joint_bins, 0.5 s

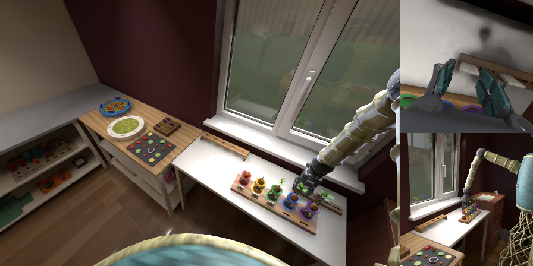R joints 115 16 -9 98 4 -15 0, 692 -441 852, 1 -1 -100, -39 -92 1, 56. Torso joints 813. Base. Camera 132 19 1668, 73 17 -67, 23 -97 0

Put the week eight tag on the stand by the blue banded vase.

128 128 128 128 128 128 128 65 128 128 128 128
